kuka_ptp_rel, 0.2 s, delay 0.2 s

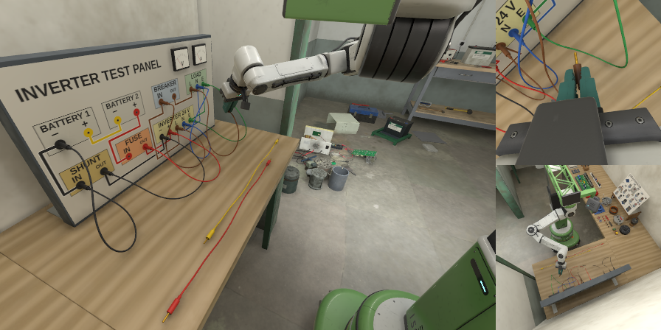R joints 88 80 -110 129 35 -76 84, 783 -261 201, 48 -31 -82, -54 -84 0, 10. Torso joints 534. Base. Camera 388 475 518, 31 -76 -57, -91 -41 5

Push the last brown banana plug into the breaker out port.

PTP_REL {A1 -4.15, A2 1.90, A3 1.81, A4 -3.71, A5 4.32, A6 5.15, A7 -6.71}
GRIP(0.5)
SET_torso({t1 2.3})
